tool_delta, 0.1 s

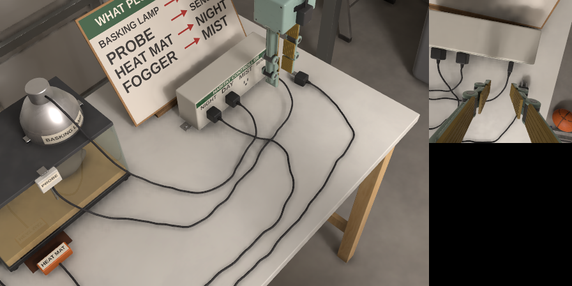R 112 851 876, -1 100 -1, 67 1 74, 50. Camera 943, -4 79 61, 100 6 0

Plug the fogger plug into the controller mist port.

R485546503499500498500
